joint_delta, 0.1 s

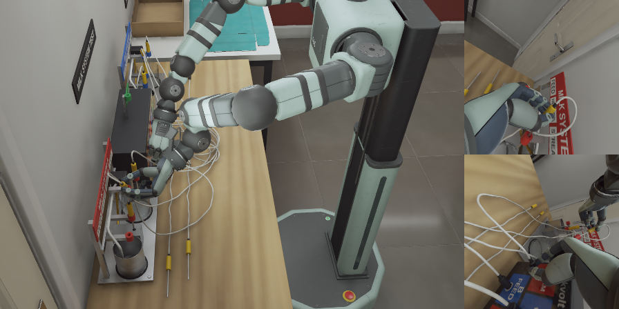R joints 99 -14 25 62 -8 -9 -78, 573 114 100, 33 -2 -94, 6 100 0, 0, tips 15 29 104, 14 46 106, 6 37 55, -8 32 49. L joints 95 32 55 92 70 64 130, 624 319 213, 100 6 -5, 8 -82 57, 7, tips 13 -28 104, 20 -48 106, 5 -48 106, -9 -36 47. Torso joints 834. Base. Camera 437 1112 1039, -6 -73 -68, -100 7 1

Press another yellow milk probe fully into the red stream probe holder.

R495502497487499494498499t501518493i503483491m500500500r500500500 L505503498502495495494497t499501499i500496499m500495499r500500505 B500500500
